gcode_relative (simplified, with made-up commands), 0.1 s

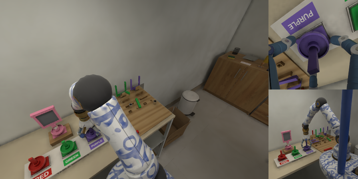R 486 95 937, 1 1 -100, 87 49 1, 81, tips 0 -48 147, 42 24 146, -42 24 147. Base. Camera 9 101 1618, 62 -45 -65, -59 -81 0

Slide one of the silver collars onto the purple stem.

G91 G1 X-0.1 Y-5.7 Z17.7 A0.0 B0.0 C0.0 S63.4
M100 (thumb) 0.0 4.7 0.0
M100 (index) -3.6 -2.5 0.0
M100 (middle) 4.0 -2.5 0.0
